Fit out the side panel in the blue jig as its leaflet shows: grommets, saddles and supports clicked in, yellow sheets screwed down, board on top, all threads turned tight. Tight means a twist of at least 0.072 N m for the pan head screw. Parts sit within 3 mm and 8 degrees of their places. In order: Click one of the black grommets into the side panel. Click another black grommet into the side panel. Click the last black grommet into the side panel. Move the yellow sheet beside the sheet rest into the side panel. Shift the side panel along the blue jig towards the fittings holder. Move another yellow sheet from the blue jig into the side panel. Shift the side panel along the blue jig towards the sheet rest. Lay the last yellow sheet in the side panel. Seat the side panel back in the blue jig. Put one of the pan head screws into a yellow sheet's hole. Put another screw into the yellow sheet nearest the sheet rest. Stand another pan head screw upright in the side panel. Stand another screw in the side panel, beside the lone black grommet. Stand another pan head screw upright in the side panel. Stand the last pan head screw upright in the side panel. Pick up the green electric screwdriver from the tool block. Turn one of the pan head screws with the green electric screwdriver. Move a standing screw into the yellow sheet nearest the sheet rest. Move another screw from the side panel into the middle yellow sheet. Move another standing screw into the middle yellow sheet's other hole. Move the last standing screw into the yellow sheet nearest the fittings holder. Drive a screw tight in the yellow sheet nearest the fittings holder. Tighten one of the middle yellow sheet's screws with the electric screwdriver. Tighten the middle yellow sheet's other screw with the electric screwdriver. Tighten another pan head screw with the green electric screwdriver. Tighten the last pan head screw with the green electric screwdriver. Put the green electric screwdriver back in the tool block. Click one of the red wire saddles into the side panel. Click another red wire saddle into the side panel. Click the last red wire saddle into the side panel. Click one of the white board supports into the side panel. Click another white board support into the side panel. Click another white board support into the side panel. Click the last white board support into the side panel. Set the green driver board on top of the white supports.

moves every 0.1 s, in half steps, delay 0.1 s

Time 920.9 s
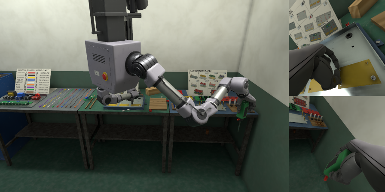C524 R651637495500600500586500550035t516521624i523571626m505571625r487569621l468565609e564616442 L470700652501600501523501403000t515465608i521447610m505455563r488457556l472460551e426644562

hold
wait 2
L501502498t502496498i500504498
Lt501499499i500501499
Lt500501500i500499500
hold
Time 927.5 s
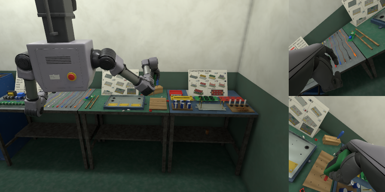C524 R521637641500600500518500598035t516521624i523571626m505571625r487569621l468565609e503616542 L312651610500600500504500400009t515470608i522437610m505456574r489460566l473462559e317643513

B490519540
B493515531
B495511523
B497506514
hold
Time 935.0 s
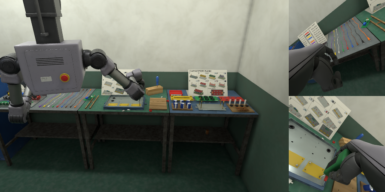C524 R487661642500600500513500599035t516521624i523571626m505571625r487569621l468565609e488623536 L283651587500600500521500402009t515470608i522437610m505456574r489460566l473462559e306643496

hold
R500510494500502500500
hold
R499510496
hold
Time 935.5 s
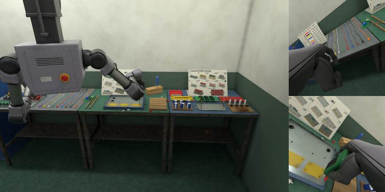C524 R487661642501600501514499599035t516521624i523571626m505571625r487569621l468565609e488623536 L282651587500600500521500402009t515470608i522437610m505456574r489460566l473462559e306643496

R498512499498502499500
hold
hold
R502510494499502502500
Rm500486496r501493498
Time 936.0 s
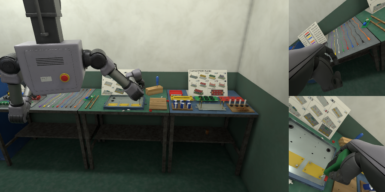C524 R487662642501600500515500599035t516521624i523571626m505571625r487569621l468565609e487623537 L282651587500600500521500402009t515470608i522437610m505456574r489460566l473462559e306643496

R501510496
hold
R501512496
hold
hold
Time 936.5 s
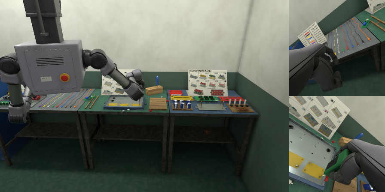C524 R487662642500600500515500599035t513521624i523571625m505572626r487570622l468565609e487623537 L282651587500600500521500402009t515470608i522437610m505456574r489460566l473462559e306643496

R501500498500500500500t510544482
hold
R501500498t515545481m500483494r501490497
Rt517545481i498477492
hold
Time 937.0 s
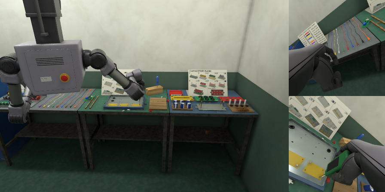C524 R487661642500600500513500599035t508521624i522569625m505573626r487572622l468565609e487623537 L282651587500600500521500402009t515470608i522437610m505456574r489460566l473462559e306643496

hold
hold
Ri498474491m500486496
R500498500500494500500
R500494500500478500500
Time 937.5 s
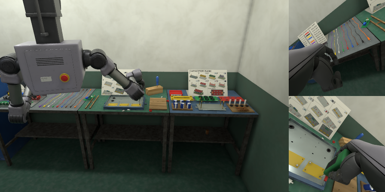C524 R487661642500600500514500599035t517520624i523571626m505571626r487568621l468565609e487623536 L282651587500600500521500402009t515470608i522437610m505456574r489460566l473462559e306643496

R500492500500468500500
R503492497502466501500
R503492497502464501500t504545480m500487495r500496499
R502496499500464500500
R500498500500464500500t502545481i498473490
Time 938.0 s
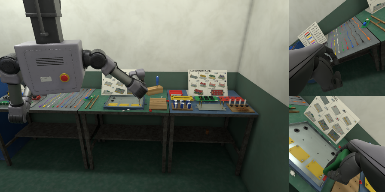C524 R487661641500600501486499599035t520520624i523571626m505570626r488566620l468565609e494617536 L282651587500600500521500402009t515470608i522437610m505456574r489460566l473462559e306643496

R500496500500464500500
R501496498500472500500
hold
Rt502545481
hold
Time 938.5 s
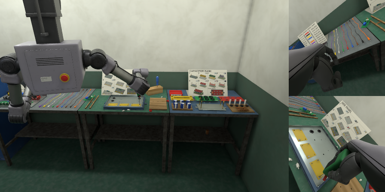C524 R487660641501600501460499592035t519520624i523571626m505570626r487566621l468565609e497613538 L282651587500600500521500402009t515470608i522437610m505456574r489460566l473462559e306643496

hold
hold
Rt502545481
R500500500
R501500498
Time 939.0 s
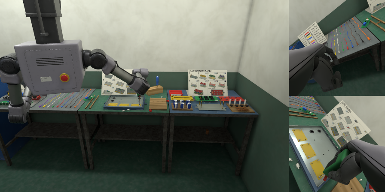C524 R487660641500600501461499592035t518521624i523571626m505571626r487567621l468565609e497613538 L282651587500600500521500402009t515470608i522437610m505456574r489460566l473462559e306643496

hold
R500498500
hold
R499496502
R500486500
R498476501
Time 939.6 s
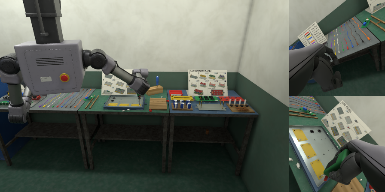C524 R487661641500600501461499592035t516521624i523571626m505571626r487568621l468565609e497613538 L282651587500600500521500402009t515470608i522437610m505456574r489460566l473462559e306643496

R488478505500510500500
R475486510500522500500
R465494514498530501500
R461496515498534501500
R460498512500534500500
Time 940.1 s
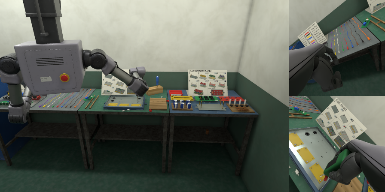C524 R482657642500600500474500597035t516521624i523571626m505571626r487568621l468565609e493617539 L282651587500600500521500402009t515470608i522437610m505456574r489460566l473462559e306643496

R458500512501534498500
R460502510501532498500
R468502510500526500500
R484502506500514500500
hold
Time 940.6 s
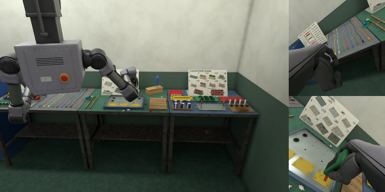C524 R472657645499600500505500600035t516521624i523571626m505571626r487568621l468565609e477628542 L282651587500600500521500402009t515470608i522437610m505456574r489460566l473462559e306643496

hold
hold
R497498510
R495500517
R494500521
